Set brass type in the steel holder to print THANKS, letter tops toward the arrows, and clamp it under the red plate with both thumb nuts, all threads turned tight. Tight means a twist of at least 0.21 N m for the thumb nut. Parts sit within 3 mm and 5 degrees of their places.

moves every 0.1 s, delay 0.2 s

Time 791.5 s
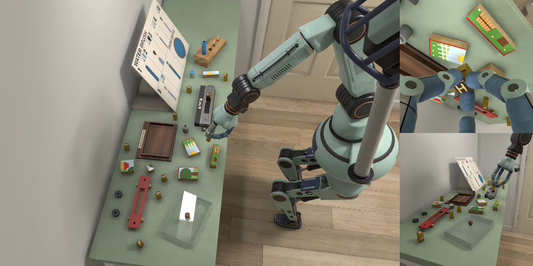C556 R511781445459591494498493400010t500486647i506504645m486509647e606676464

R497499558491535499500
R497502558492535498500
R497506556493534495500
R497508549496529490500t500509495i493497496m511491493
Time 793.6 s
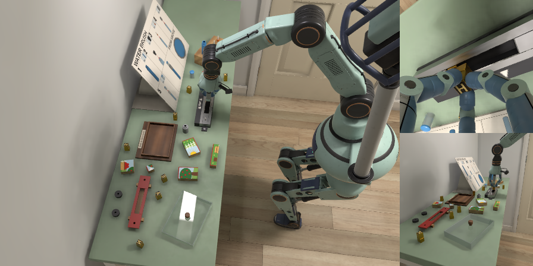C556 R509798500499599513407504464010t500486646i506504645m486509646e582692477

R501505501
R500506501
R500506501
R500506501
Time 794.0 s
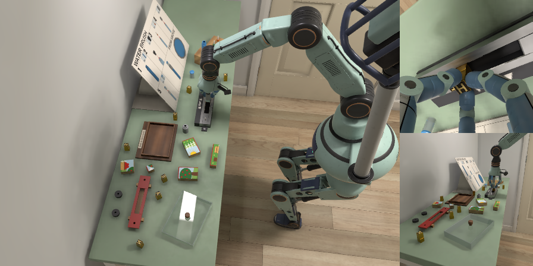C556 R509801500500599513407505464010t500486646i507504646m486509646e581693478

R500505501
R500505501
R500505501
hold
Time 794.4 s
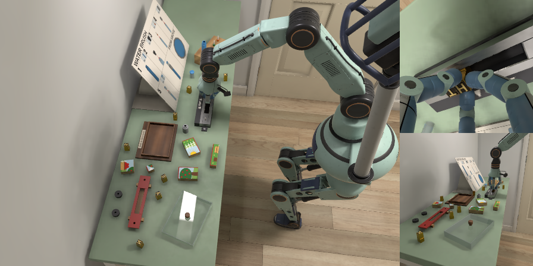C556 R509803500500599513407505464010t500486646i507504646m486509646e580694478

R500499500
hold
R500500501t501510495
hold
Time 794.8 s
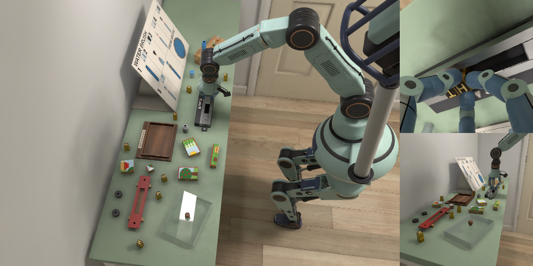C556 R509803500500599513407505464010t500486646i507504646m486509646e580694478

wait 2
Rt501506497i496498498m508493496
Rt500501499i499500499m502498499
Rt500498500i501501500m499501500
R500499500t500496500i503502500m497502500
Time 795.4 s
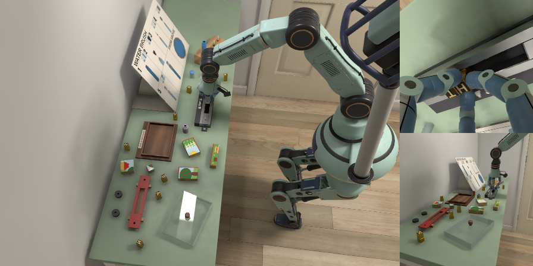C556 R509803500500599513407505464011t500485646i507504646m486509647e580694478

R501492499500499500500t500494500i508504500m494503499
R501483496500497501500t500484500i520511500m485507499
R502478487499491504500t500488500i516509501m489505500
R503477477499484507500m494502501
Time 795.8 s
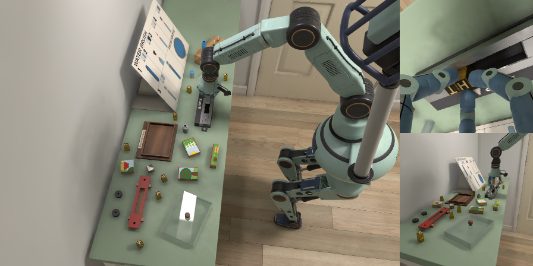C556 R509799500499599513407504462026t500478646i515508646m480513646e582692477

R504477472499478511500
R504477470499475513500
R504479470501474513500
R504482470502476513500
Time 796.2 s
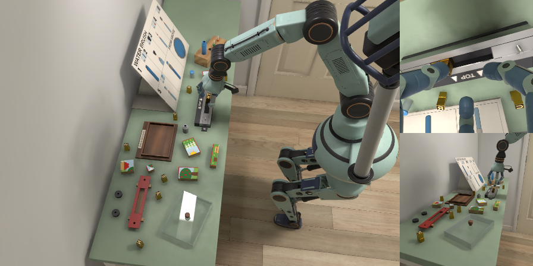C556 R510790488481598509423491436044t500470646i525515646m474515647e594682473

R504485471502479511500
R504489475502484509500
R503494479502489506500
R502498484501493504500
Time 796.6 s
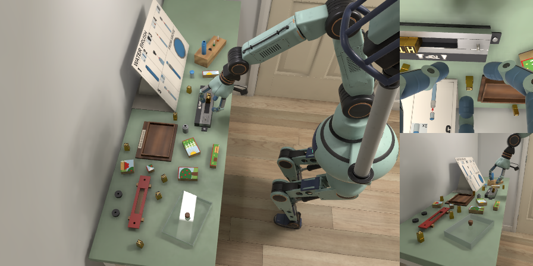C556 R511783476462593504449483416044t500470646i526515646m474515647e605676470

R500499492
R500500498500499501500
hold
hold
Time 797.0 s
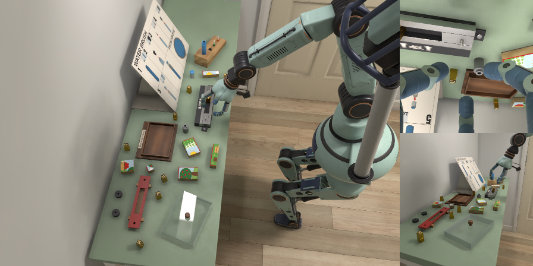C556 R511782472458591503455483412044t500470646i526515646m474515647e607675469

R500500500
B502503500
B506508500
B510513500
B514518500
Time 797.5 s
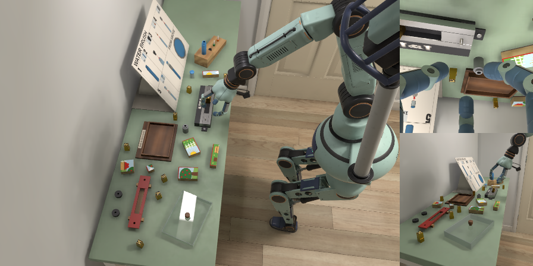C556 R510782471458591503455482412044t500470646i526515646m474515647e606675468

B518523500
B521527500
B523530500
B525533500
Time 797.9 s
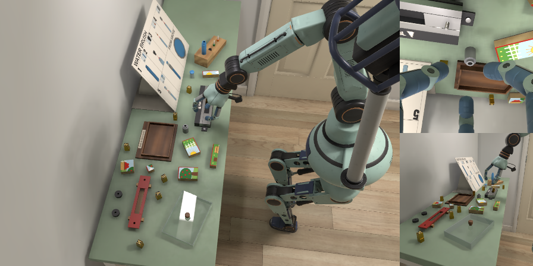C556 R500782464458591503455482412044t500470646i526515646m474515647e596675461

B527535500
B528536500
B528536500
B527536500
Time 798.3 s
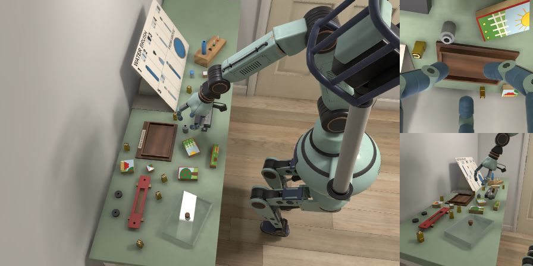C556 R484782454458591503455482412044t500470646i526515646m474515647e580675451

B526534499
B525532499
B522529500
B520526500
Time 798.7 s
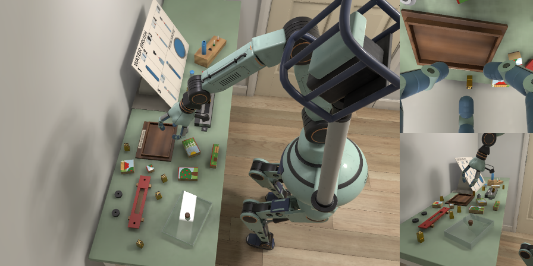C556 R468782443458591503455483412044t500470646i526515646m474515647e565675440

B516521500
B513517500
B509511500
B505506500
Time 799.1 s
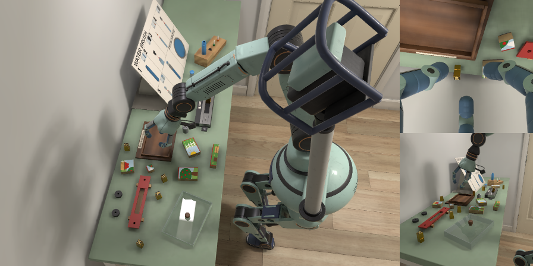C556 R458782436459591503455483412044t500470646i526515646m474515647e555675433

hold
hold
hold
hold
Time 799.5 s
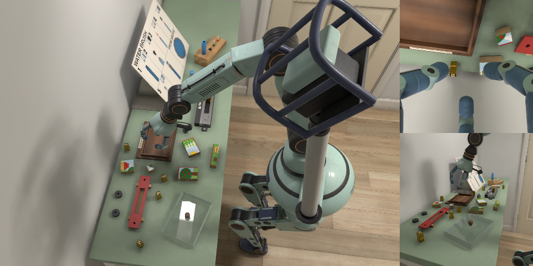C556 R457782435458591503455482412044t500470646i526515646m474515647e553675432

hold
R501498491501496498500
R502495480503492497500
R502495468505486497500
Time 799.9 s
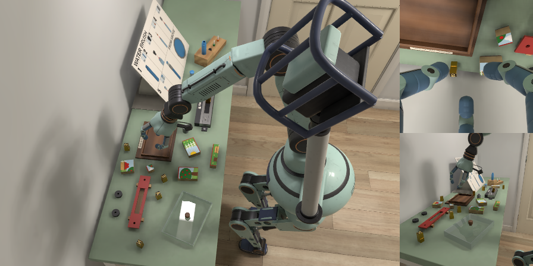C556 R457782434459591503457483411044t500470646i526515646m474515647e553675432

R502497458505479497500
R503501450507471497500
R504505446508466496500
R504511446508465494500
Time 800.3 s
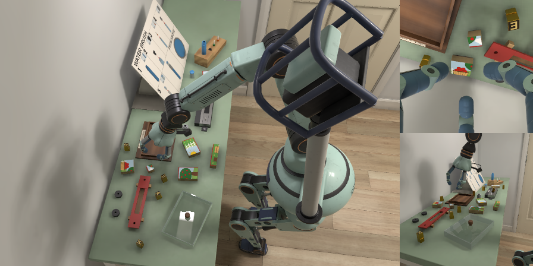C556 R458781417463593499485493401044t500470646i526515646m474515647e552675429

R503516450508467492500
R501518463507474488500
R500519475506482484500
R500518485504488484500
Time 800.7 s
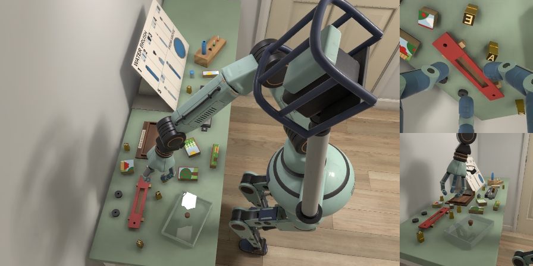C556 R459787396477597497532504405044t500470646i526515646m474515647e543680423

R500516491503492486500
R500514496502494490500
R499512498501496494500
R500507500
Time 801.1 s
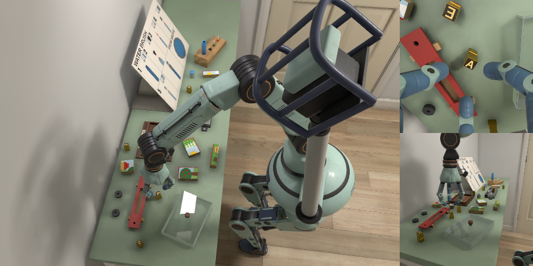C556 R460794391498600500546501411044t500470646i526515646m474515647e531688418

R500502500500499500500
hold
R500500500
R500502500t500505500i496498500m505497499
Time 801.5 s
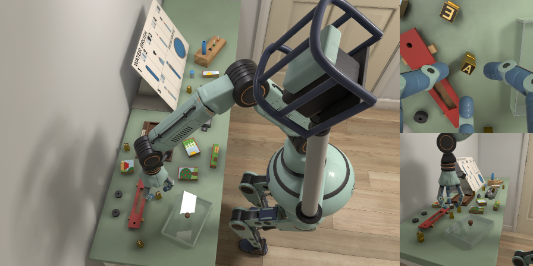C556 R460796391500600500548500412044t500470646i526515646m474515647e530689417

R500507501
R501513501500501499500i496498500m505497500
R501516500t500504500i496497500m504498500
R501517500t500504500i496497500m504498500
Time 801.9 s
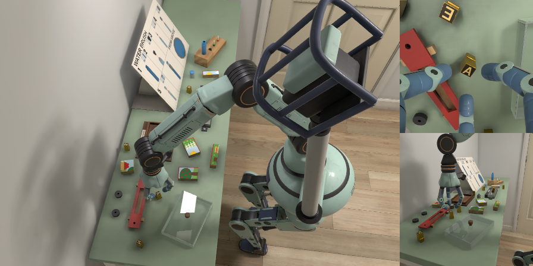C556 R460799392500600500547500412035t500474646i522513647m478512646e528690417

R501513500t500504500i496497500m504498500
R500508500t500504500i496498500m504498500
R500504500t500504500i496498500m504498500
Rt500504500i496498500m504497500
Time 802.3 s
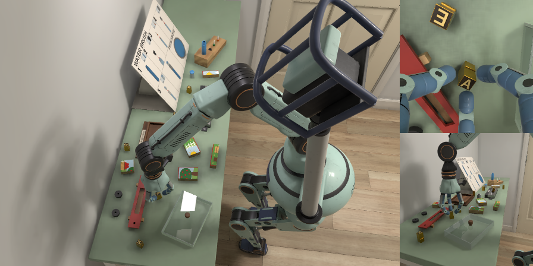C556 R460804391501600500547500412025t500479646i518510647m483510647e526692416

Rt500504500i496498500m504497500
Rt500504500i495498500m505497500
Rt500504501i499500500m500500499
Rt500504500i500500499m500501499
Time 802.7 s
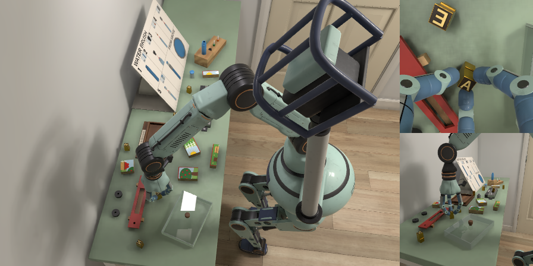C556 R460805391500600500547500412017t500484646i515508647m485508647e526692416

Rt500505500
Rt500502498i494497497m507497497
Rt500504497i489494495m512493495
Rt500506496i485492493m515491493
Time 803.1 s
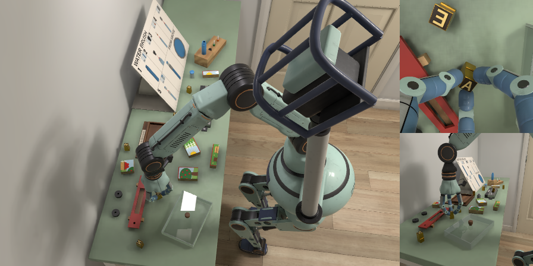C556 R460805391500600500547500412015t500488647i515508646m485509647e526692416

Ri487494494m513494494
Ri487496494
R500498500
R500490500500501500500
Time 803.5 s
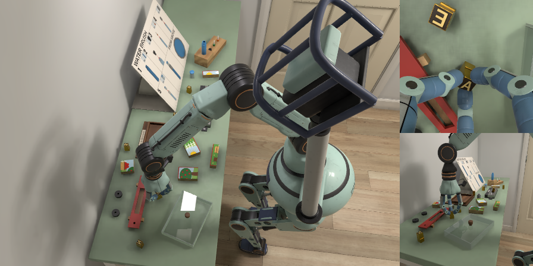C556 R460805391500600500547500412012t500487646i514506646m487506646e526692416

R500481502500503501500
R503472508499511503500
R507467515498520506500
R511470523496525509500
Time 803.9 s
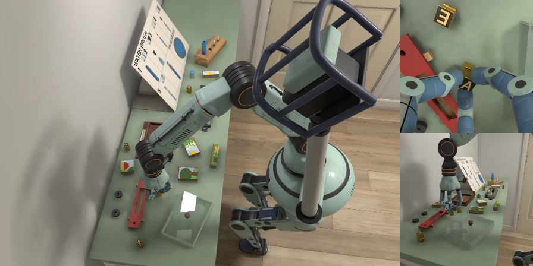C556 R461797393498600500540500408012t500488646i513506646m486506646e530689418

R514476528495527512500
R515481531494529514500
R515485531493529514500i487497494m513496494
R516488533491530512500
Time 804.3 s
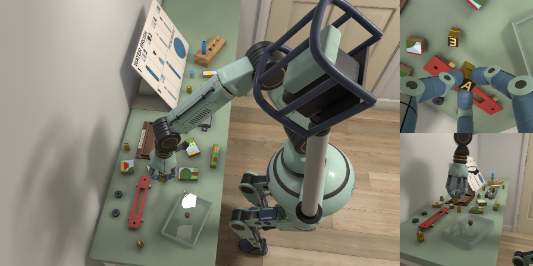C556 R466786404480598497501497400012t500488646i513506646m487506646e548677426

R516490534490532511500
R516491535490534507500
R516492535490536504500
R516493536490536501500
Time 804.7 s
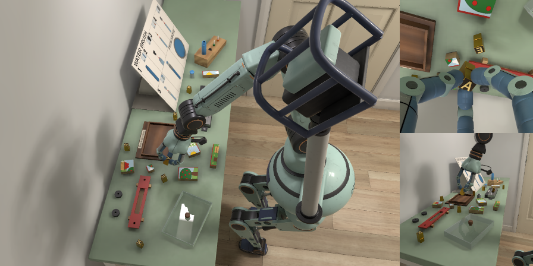C556 R473782419463593497456479412012t500488646i513507646m486506646e564671431

R516495536489536500500
R516496536489537500500
R515497535489537500500
R515497535489537500500
